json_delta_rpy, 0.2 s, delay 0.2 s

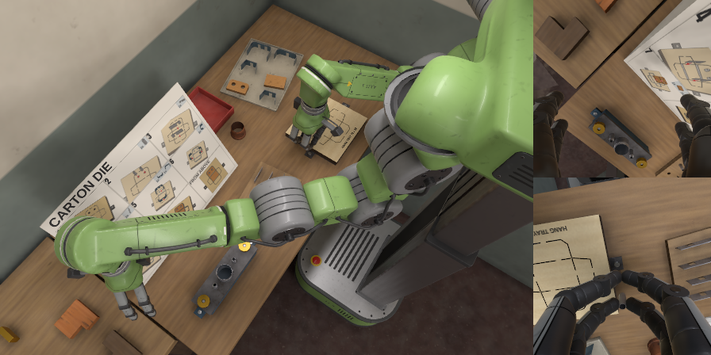R 315 55 81, 0 1 -100, 13 99 1, 0, tips 18 -7 146, 18 7 146, -18 11 147, -18 -11 147. L 402 581 164, 0 0 -100, 71 -71 0, 126, tips 18 74 147, 18 -74 147, -18 -74 147, -18 74 147. Base. Camera 95 561 979, 25 -35 -90, -82 -57 0

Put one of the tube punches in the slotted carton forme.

{"right": {"position": {"x": 6.5, "y": -40.2, "z": -6.3}}}
